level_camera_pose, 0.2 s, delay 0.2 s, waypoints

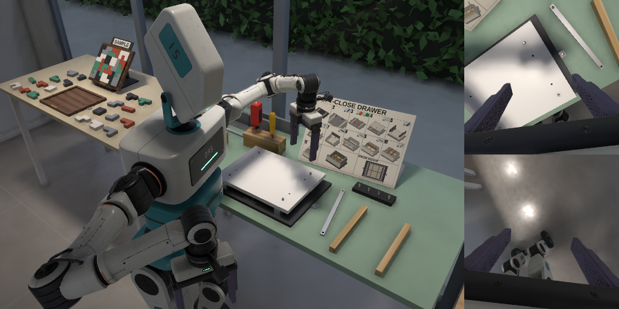R -87 814 585, 0 100 1, -93 0 -38, 110. L 228 814 1234, 0 100 0, 44 0 -90, 110. Base. Camera 1027, -2 56 83, 100 4 0
R478703396500600501407500462110 L557703558500600500544500410110 B500500500

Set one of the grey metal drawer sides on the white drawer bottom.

R478703396500600500407500463110 L557704558500600500544500410110 B500500566
